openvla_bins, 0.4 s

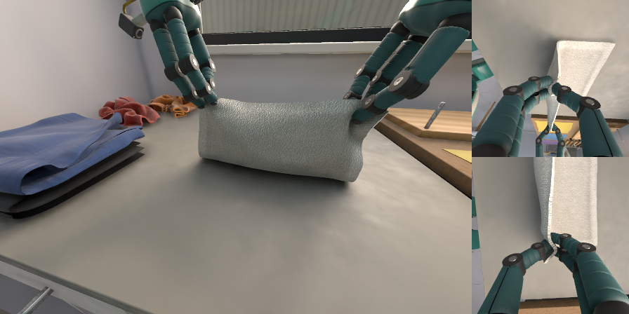R 166 -62 207, -32 75 58, 24 -52 82, 0, tips 0 -5 145, 12 4 147, -12 4 148. L -46 -95 242, 31 87 39, 28 -47 84, 0, tips 0 8 145, 12 -5 146, -12 -7 147. Base. Head 14 32. Camera 979, 0 -85 -52

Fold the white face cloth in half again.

134 122 153 91 119 128 0 128 128 128 128 128 128 128 128 128 135 122 156 98 126 141 0 128 128 128 128 128 128 128 128 128 128 128 128 128 128
